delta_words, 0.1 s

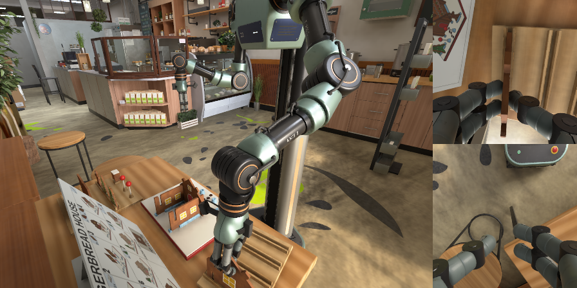R -180 286 1084, 0 100 0, 26 0 -97, 17, tips 0 -18 146, 12 17 147, -12 17 147. L 21 433 312, -4 100 -6, 60 8 79, 2, tips 0 10 146, 12 -9 147, -12 -8 147. Base. Camera 546, -1 42 91, 100 2 0

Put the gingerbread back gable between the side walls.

R right 0 tipaway 0 open 1i500500500m500500500 L right 0 close 2t500483491i500512494m500515493
